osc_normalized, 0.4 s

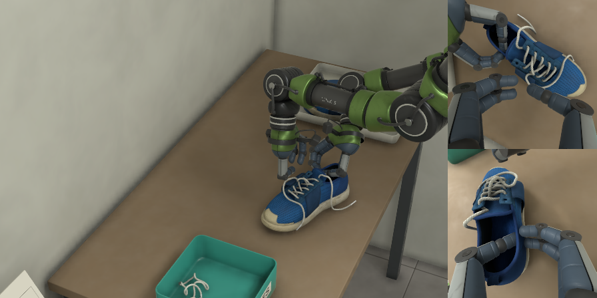R 484 16 55, 38 55 -74, 83 -56 1, 1, tips 0 -11 128, 12 4 128, -12 8 131. L 520 87 115, -13 -34 -93, -5 94 -33, 13, tips 0 15 128, 12 -15 130, -12 -15 130. Base. Camera 23 1438 1213, 37 -72 -59, -89 -45 -1

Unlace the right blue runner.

[0.000, 0.000, 0.000, 0.000, 0.000, 0.000, 1.00, 0.000, 0.000, 0.000, 0.000, 0.000, 0.000, 0.000, 0.000, 0.000, 0.028, 0.020, -0.072, 0.158, 0.077, 0.411, 0.88, 0.000, 0.018, 0.025, 0.000, -0.011, 0.016, 0.000, -0.008, 0.017, 0.000, 0.000, 0.000]
